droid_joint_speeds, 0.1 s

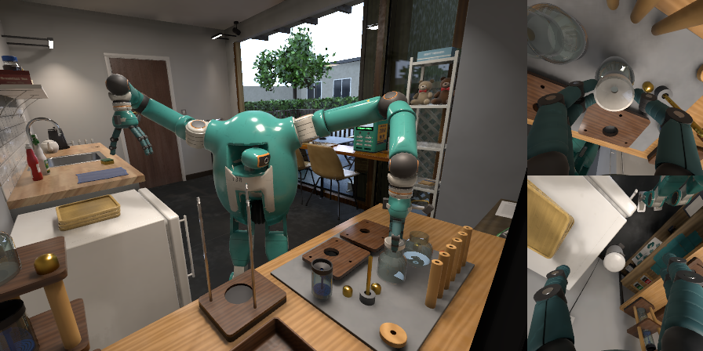R joints 75 126 -43 123 125 -99 -64, 249 -421 1157, 0 -1 -100, 0 100 -1, 126, tips 0 -75 146, 12 74 147, -12 74 147. L joints 103 95 -121 99 -76 58 -5, 393 489 894, 0 1 -100, 94 -35 -1, 48, tips 0 33 145, 12 -32 147, -12 -33 147. Torso joints 480. Base. Camera 1114 211 1315, -95 -14 -28, -14 99 -5

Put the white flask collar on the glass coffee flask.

[0.00, 0.00, 0.00, 0.00, 0.00, 0.00, 0.00, 0.00, 0.000, 0.000, 0.000, 0.000, 0.000, 0.000, 0.000, 0.000, 0.000, -0.02, -0.01, 0.00, 0.00, 0.00, -0.02, 0.00, 0.74, 0.000, 0.000, 0.000, 0.000, 0.000, 0.000, 0.000, 0.000, 0.000, 0.000, 0.000, 0.000, 0.00]
